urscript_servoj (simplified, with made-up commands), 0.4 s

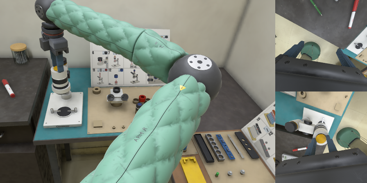R joints 104 33 -93 95 101 -92 108, 813 -81 246, 2 1 -100, -72 -69 -2, 34. L joints 90 53 -72 117 -82 106 -86, 671 239 254, 0 0 -100, 50 -87 0, 110. Torso joints 563. Camera 117 -381 680, 81 0 -59, 7 -99 10
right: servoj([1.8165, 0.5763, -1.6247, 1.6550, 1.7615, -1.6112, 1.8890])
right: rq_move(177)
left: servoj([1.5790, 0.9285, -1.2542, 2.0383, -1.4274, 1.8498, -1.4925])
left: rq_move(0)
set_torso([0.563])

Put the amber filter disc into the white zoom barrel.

right: servoj([1.8151, 0.5777, -1.6251, 1.6568, 1.7600, -1.6102, 1.8893])
right: rq_move(142)
